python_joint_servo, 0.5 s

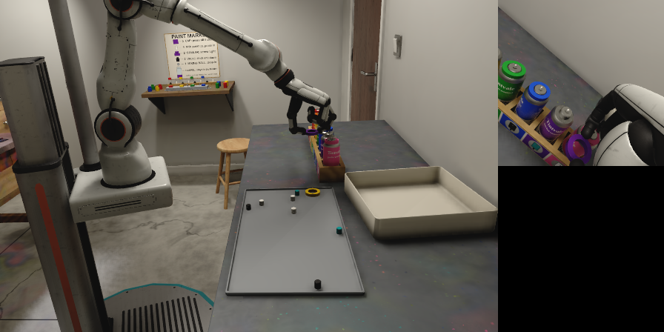R joints 14 7 114 -3 24 -10, 644 -123 145, 3 0 -100, 97 -22 3, 20, tips 24 38 154, 24 95 156, 9 64 89, -14 60 80, -31 59 72. Torso joints 481. Base. Camera 142 -1244 517, 23 90 -36, 96 -27 -6
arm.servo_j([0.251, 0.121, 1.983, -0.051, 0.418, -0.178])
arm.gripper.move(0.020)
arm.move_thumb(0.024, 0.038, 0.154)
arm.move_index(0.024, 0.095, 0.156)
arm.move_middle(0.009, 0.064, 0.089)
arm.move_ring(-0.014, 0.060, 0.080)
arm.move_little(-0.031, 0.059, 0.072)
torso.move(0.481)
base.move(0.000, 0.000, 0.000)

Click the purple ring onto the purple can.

arm.servo_j([0.132, 0.275, 1.779, -0.449, 0.507, 0.327])
arm.gripper.move(0.005)
arm.move_thumb(0.025, 0.042, 0.153)
arm.move_index(0.025, 0.091, 0.155)
arm.move_middle(0.009, 0.063, 0.089)
arm.move_ring(-0.015, 0.060, 0.080)
